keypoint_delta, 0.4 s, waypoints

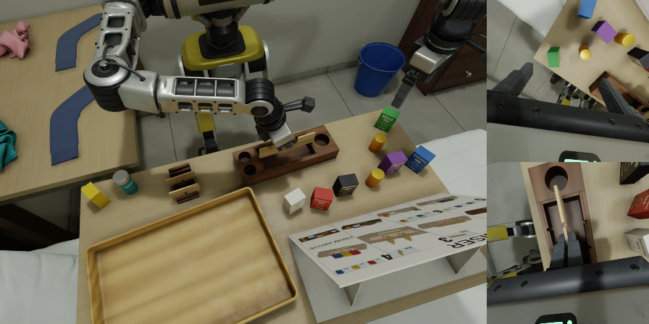R 86 603 418, 36 93 11, 31 0 -95, 3. L 377 495 486, 1 100 0, -76 0 -65, 110. Base. Camera 1471, -4 86 51, 100 5 0

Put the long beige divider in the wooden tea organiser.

R499504500500500497498500505 L500500500 B500500500
